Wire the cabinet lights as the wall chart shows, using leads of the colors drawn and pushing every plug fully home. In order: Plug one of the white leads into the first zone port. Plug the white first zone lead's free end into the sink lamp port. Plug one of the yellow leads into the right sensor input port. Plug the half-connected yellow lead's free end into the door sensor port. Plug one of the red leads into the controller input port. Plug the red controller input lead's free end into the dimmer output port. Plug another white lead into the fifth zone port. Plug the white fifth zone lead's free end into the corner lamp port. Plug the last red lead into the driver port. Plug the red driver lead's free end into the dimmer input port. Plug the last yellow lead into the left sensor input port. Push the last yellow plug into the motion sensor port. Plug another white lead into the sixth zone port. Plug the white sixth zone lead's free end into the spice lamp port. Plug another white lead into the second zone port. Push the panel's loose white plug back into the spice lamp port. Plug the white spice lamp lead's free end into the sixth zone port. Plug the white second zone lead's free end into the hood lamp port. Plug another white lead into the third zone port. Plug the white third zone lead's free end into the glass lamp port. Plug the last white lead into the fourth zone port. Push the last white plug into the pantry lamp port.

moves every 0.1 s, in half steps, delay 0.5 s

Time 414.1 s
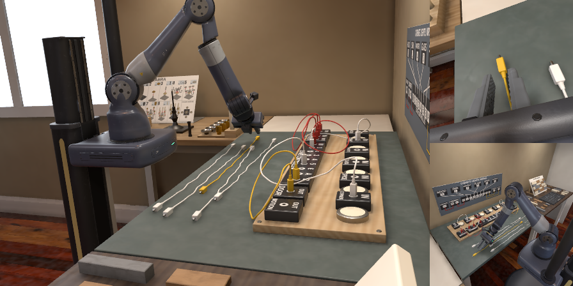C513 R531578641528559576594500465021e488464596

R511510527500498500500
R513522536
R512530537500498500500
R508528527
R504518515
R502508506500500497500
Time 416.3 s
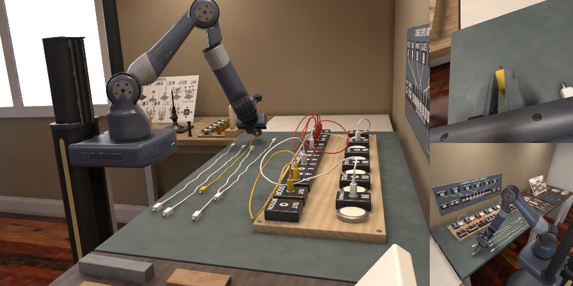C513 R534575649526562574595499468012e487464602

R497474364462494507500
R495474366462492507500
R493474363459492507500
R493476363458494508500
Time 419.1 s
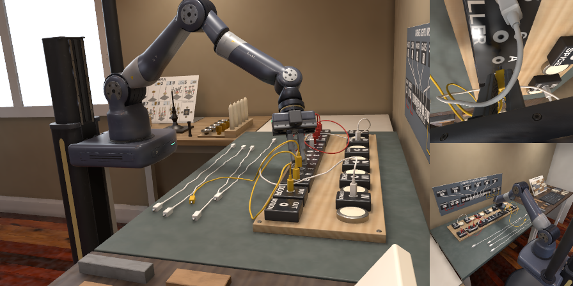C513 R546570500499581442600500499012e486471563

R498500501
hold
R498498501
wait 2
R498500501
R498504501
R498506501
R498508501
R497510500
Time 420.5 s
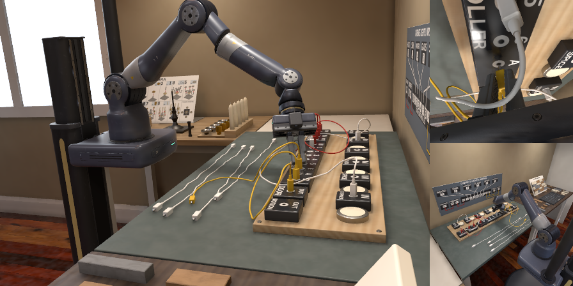C513 R547571501499581442600500499012e487472563

R498520501
R498522501
hold
R500508500
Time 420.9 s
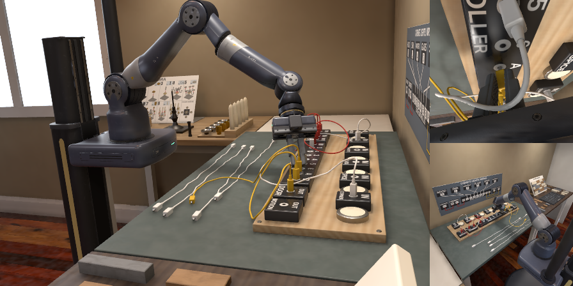C513 R546573501499581441600500499012e488473563

R500504500
R500500500
hold
hold
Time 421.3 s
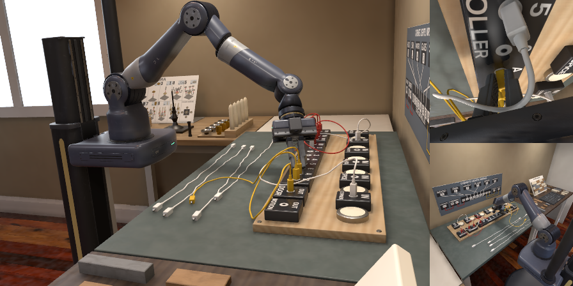C513 R546574501499580440600500499012e488474563

R498498501500500500500
hold
hold
hold
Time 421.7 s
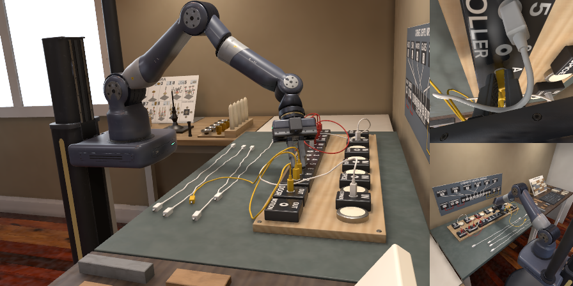C513 R546574501499581441600501499012e488474563

R498498501500500500510
R498498501500500500509
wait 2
R497496500
R498482504
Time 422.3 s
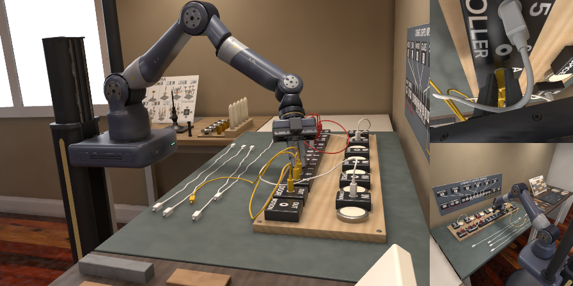C513 R546574501499581441600501499012e488474563

R499464511502496499500
R499448518506486498500
R498440520510476500500
R499436518514464502500
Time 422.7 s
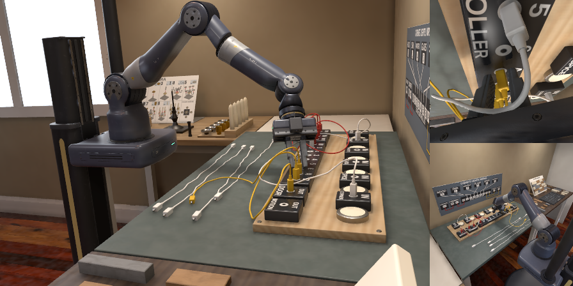C513 R546574501499581441600501499021e488474563

R499438518518454503500
R494440518519448505500
R488446517521448507500
R476456512520450509500
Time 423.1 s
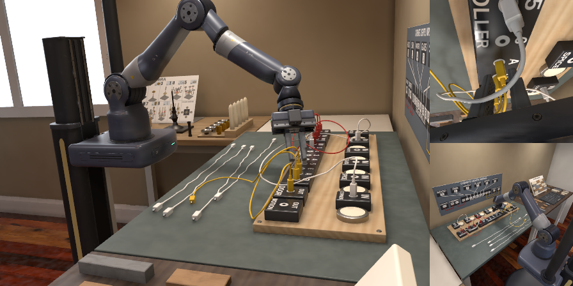C513 R547564504505583444600500509021e482465565

R463466509520448512500
R454480503518448513500
R450494499517448515500
R449504497515448516500
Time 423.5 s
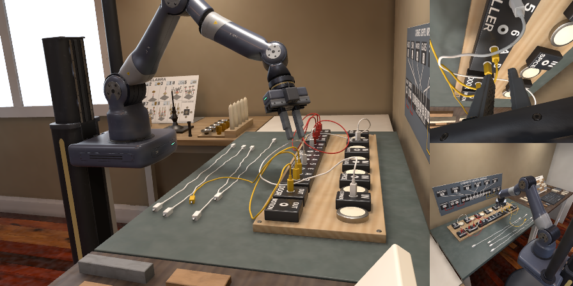C513 R546553508518589458592500539021e471455566

R451510496513448520500
R452512498512450521500
R455514498510450522500
R455514498507450522500
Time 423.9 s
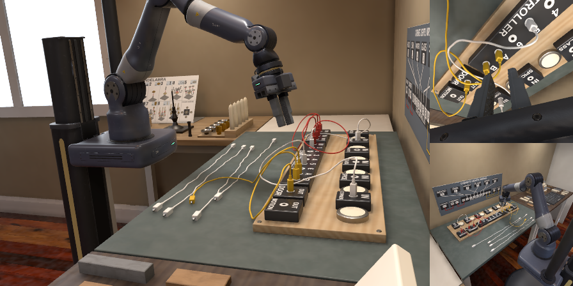C513 R537547509521596481567500574021e464451563

R455516495506450523500
R456514497504452525500
R456514497501450527500
R458516498498450527500
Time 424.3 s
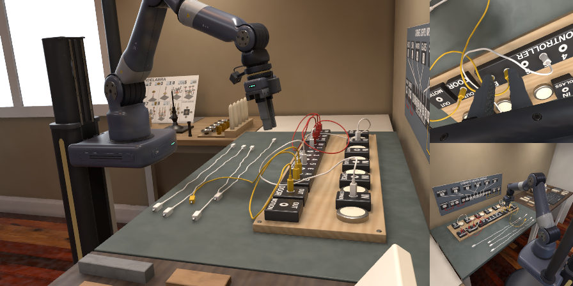C513 R528549508512599495539500592021e463453558

R456514497497452525500
R455514498496452527500
R456514497491452527500
R458516498487452526500
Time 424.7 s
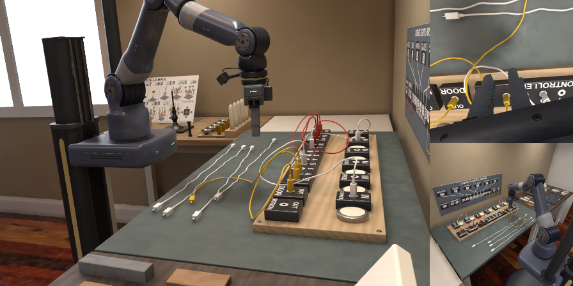C513 R518553507495600500503500600021e465456556

R458514498486454524500
R455514498483452524500
R455514498482452522500
R453516496481454521500
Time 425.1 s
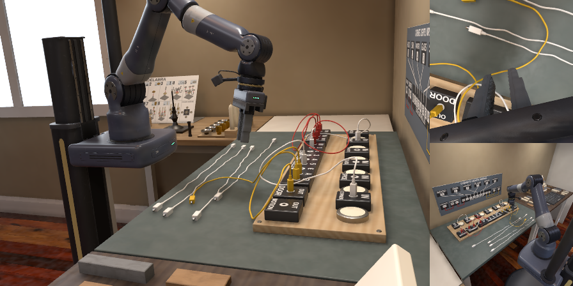C513 R509556507476597492466500594021e467457557

R453516496478454520500
R451518496475454517500
R451518496474454516500
R450520492473454514500
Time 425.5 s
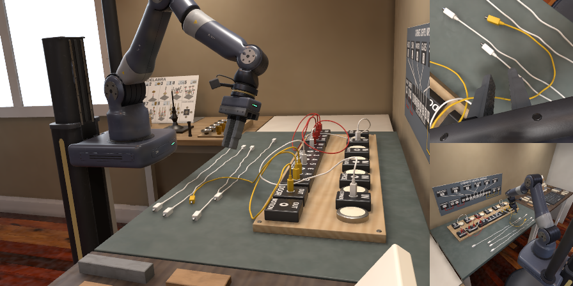C513 R500560506466589470435500576021e467454561

R453526489473454511500
R460532488475458507500
R470536488478464505500
R482538484487478503500
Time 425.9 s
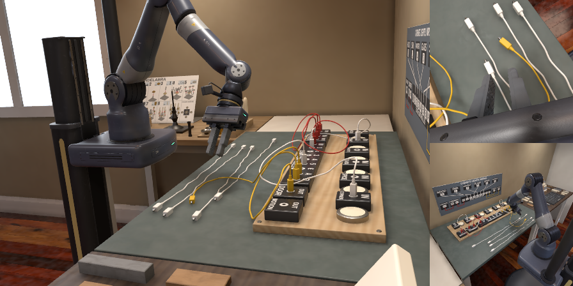C513 R489564505470575441411500545021e466451565

R488536482494490499500
R493526485497496500500
R495516491
R499508496
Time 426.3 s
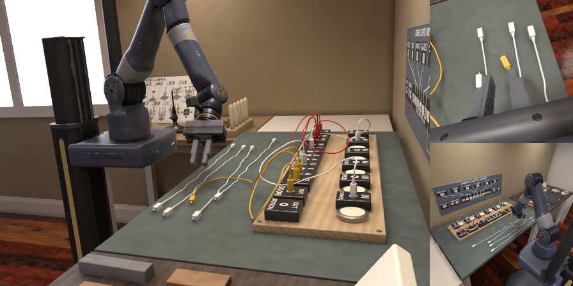C513 R480571502487561422401500516021e468455561

hold
hold
hold
R496504485500496500500
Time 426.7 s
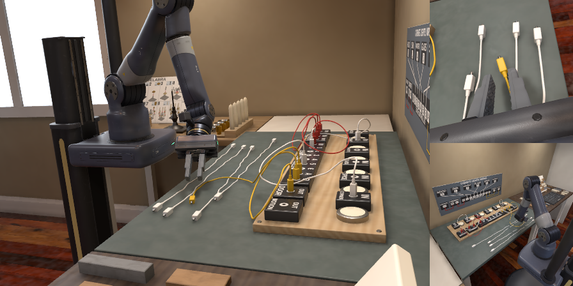C513 R478577499491559420401500511021e471461556

R492512468500492500500
R492524458500490500500
R496530460500490500500
R496528473
R498520484
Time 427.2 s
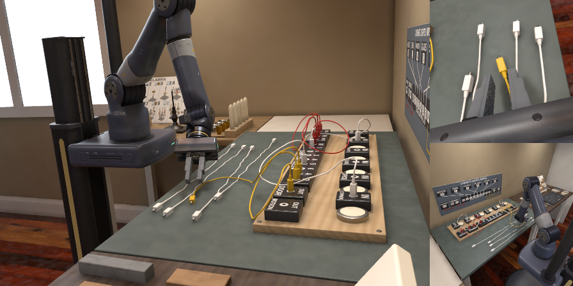C513 R478578498492559420401500510021e471461554

R499508493500498500500
R499502498
hold
hold
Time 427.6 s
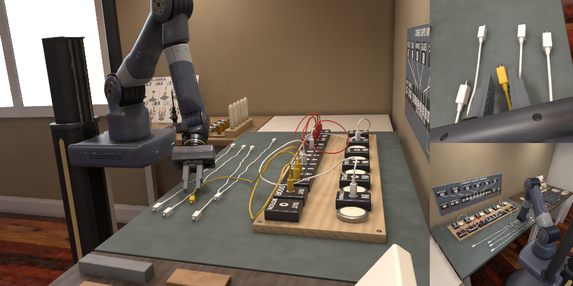C513 R477583490496559419400500504021e470467546

R500498500499500498479
hold
hold
R498500501
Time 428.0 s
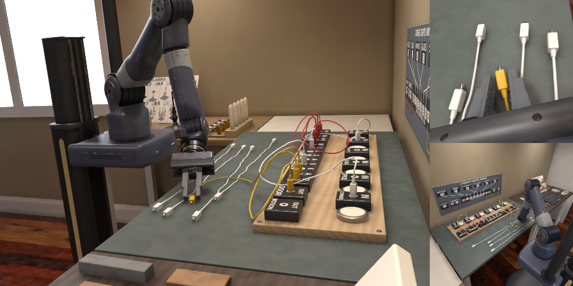C513 R477585489497559419400499503021e470468545

R498496501
R498480501502502499500
R500462500505504496500
R503442495512510490500
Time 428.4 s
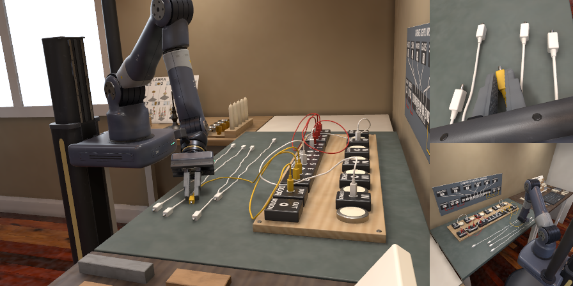C513 R477585488497558419400500504012e470468545

R508432488522518483500
R518438478525522477500
R529448469527522476500
R534458463527522476500
